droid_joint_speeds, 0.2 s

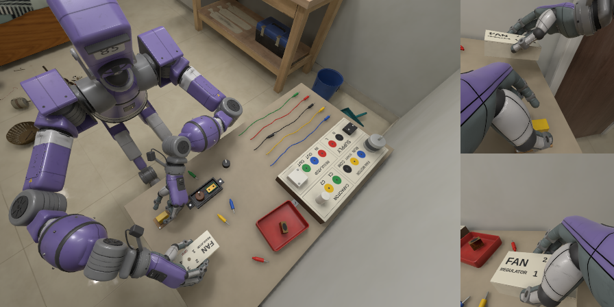R joints 113 42 -60 74 -90 53 -140, 708 -130 102, 0 71 -71, 100 -1 0, 51, tips 16 14 124, 21 80 126, 4 81 125, -12 81 122. L joints 103 21 -67 112 37 -65 102, 537 -145 60, 0 -74 -67, -100 1 0, 26, tips 15 -18 124, 15 -75 125, 6 -43 74, -10 -40 66. Torso joints 252. Base. Camera 784 -109 752, -34 35 -87, 66 75 4

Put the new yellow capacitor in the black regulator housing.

[0.00, 0.00, 0.00, 0.00, 0.00, 0.00, 0.00, 0.62, 0.000, 0.000, 0.000, 0.000, 0.000, 0.000, 0.000, 0.000, 0.000, 0.000, 0.000, 0.000, 0.00, 0.00, 0.00, 0.00, 0.00, 0.00, 0.00, 0.73, 0.000, 0.000, 0.000, 0.000, 0.000, 0.000, 0.000, 0.000, 0.000, 0.000, 0.000, 0.000, 0.000, 0.000, 0.000, 0.00]
